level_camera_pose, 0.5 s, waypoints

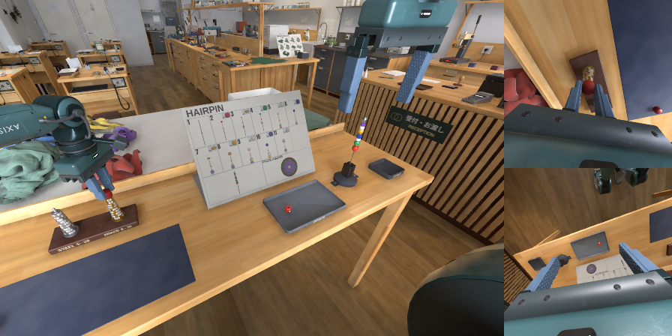R 195 105 329, 0 100 0, -93 0 -36, 110. L -375 360 400, 0 100 1, -7 1 -100, 23. Base. Camera 476, 0 59 81, 100 0 0
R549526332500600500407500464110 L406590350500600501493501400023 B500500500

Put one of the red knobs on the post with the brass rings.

L406590350500600501414500449013
